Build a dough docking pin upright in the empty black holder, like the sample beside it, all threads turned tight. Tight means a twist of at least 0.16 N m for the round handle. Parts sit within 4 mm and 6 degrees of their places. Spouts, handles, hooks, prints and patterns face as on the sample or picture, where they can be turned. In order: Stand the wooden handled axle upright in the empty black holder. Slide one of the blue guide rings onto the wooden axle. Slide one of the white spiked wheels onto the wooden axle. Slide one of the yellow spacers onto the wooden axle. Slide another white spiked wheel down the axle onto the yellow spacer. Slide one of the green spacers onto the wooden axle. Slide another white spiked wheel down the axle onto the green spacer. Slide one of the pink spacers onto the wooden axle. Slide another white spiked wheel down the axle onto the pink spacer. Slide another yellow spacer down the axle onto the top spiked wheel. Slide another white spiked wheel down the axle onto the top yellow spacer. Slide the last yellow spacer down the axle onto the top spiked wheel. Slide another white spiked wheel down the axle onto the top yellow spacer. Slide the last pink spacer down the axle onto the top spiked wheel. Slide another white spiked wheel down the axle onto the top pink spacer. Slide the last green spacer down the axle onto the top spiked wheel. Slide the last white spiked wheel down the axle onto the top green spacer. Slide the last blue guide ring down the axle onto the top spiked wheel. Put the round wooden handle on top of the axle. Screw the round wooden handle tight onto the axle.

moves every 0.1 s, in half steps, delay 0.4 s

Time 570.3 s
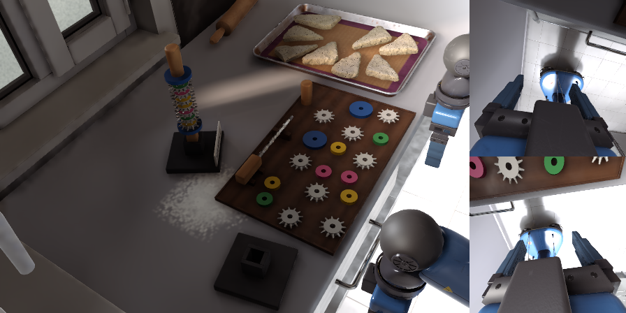C546 R592689423500600500552500585094e662653392 L543689330500600500552500585094e612655298

hold
B502498503
B506494509
B513489519
B519484528
B525479535
B529475541
B532473546
B533472548
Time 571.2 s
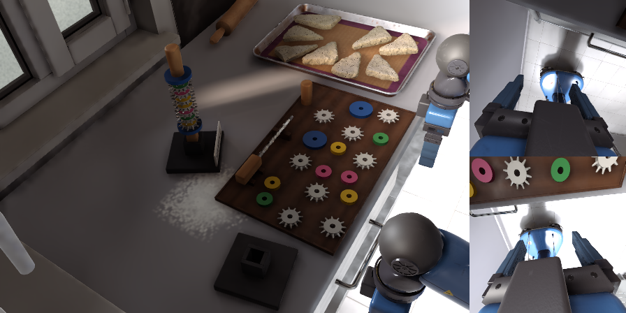C546 R587688423500600500548500588094e659653395 L542689329500600501548500588094e611655299

B534472549
B533472549
B531474546
B528477540
B524480534
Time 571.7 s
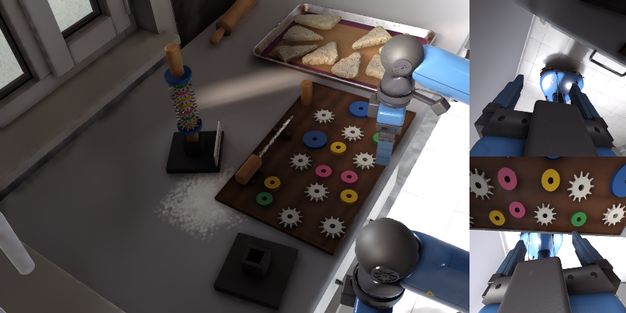C546 R562689428500600500533500594094e639653410 L534689327500600500533500594094e608655308

B518484527
B512489519
B506495510
hold
hold
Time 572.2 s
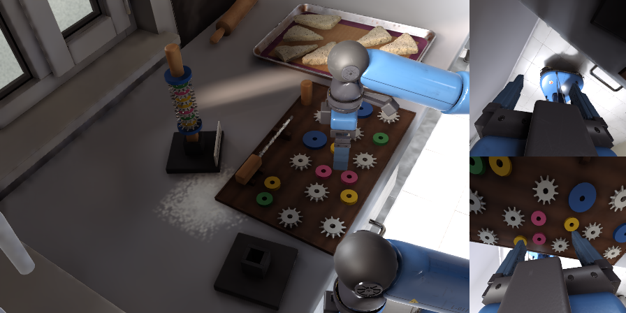C546 R539689427500600500517500598094e617653422 L527689323500600500517500598094e604655316

hold
hold
hold
hold
hold
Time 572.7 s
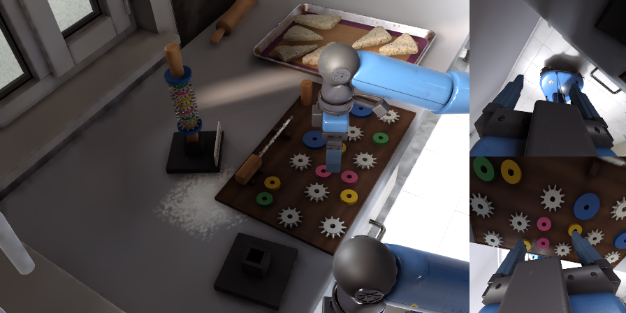C546 R536689425500600500515500599094e613653424 L527689321500600500515500599094e603655318

hold
hold
R496498500497508499460
R488498502492518498460
R481496503488526495460
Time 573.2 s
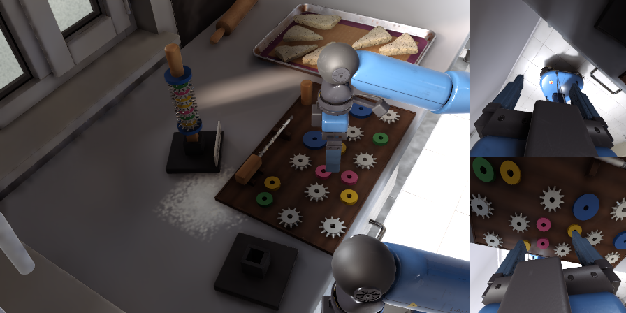C546 R536689426500600500515500599094e613653424 L527689322500600500515500599094e603655318

R479496503487530493500
R476496502485532494466
R478496501484534493500
R478496501484534493500
R476496502485532494500
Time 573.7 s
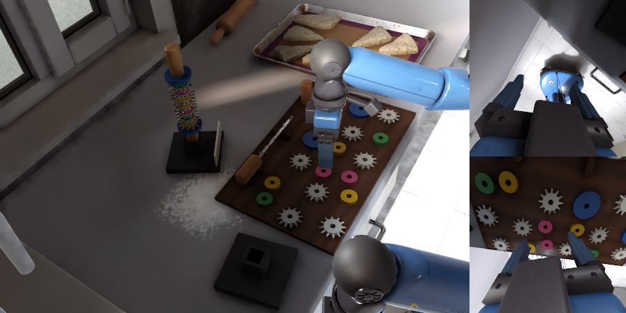C546 R533688426502600493530506595073e609652425 L527689322500600500515500599094e603655318

R474498503485532494500
R474496503485534494500
R476496502485534494500
R476498502485532494500
R476498502485532494500
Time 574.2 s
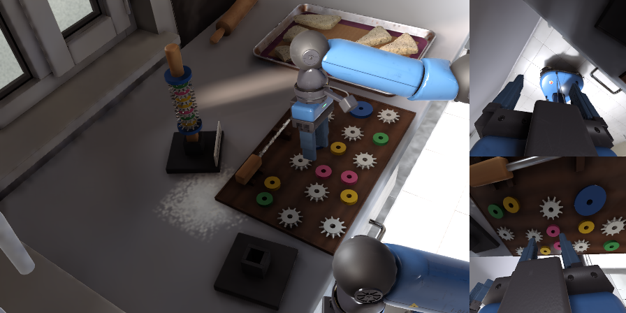C546 R526687427504597478559515579046e602648429 L527689321500600500515500599094e603655318

R474496503484534495500
R474498503485534494500
R472498504485532494500
R474498503485532494500
R474500503485534494500
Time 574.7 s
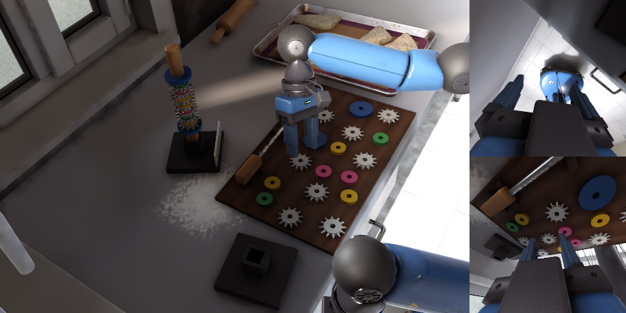C546 R519687427501593463582521554046e597644433 L527689322500600500515500599094e603655318

R472498504485534494500
R472498504485534494500
R474500503485532494500
R474500503485532494500
R472500504485534494500
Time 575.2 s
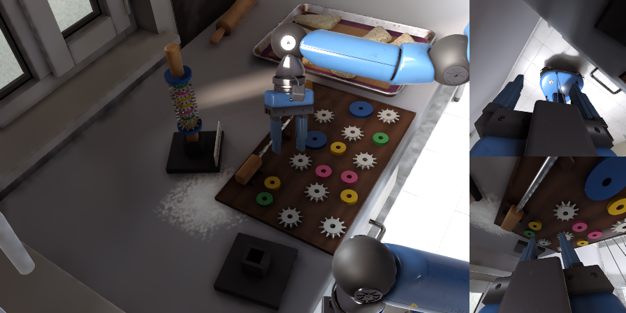C546 R511687428492587451595521521046e594642436 L527689322500600500515500599094e603655318

R471500505485534494500
R473500506485532494500
R473500506485534494500
R473502506485534494500
R473502506485532494500
